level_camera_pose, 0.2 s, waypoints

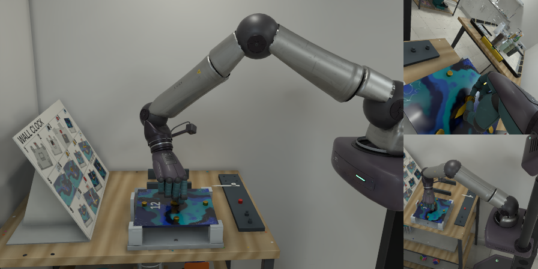R -53 447 875, 0 100 0, 48 0 -88, 4, tips 17 33 106, 18 60 108, 6 45 63, -10 43 56, -22 42 51. Base. Camera 1352, 1 28 96, 100 -4 0
R487612469500600500548500412004t500500500i500500500m500500500r500500500l500500500 B500500500

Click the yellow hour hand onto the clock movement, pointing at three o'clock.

R487613469500600500548500412000t500506497i502491496r500500501l501500500
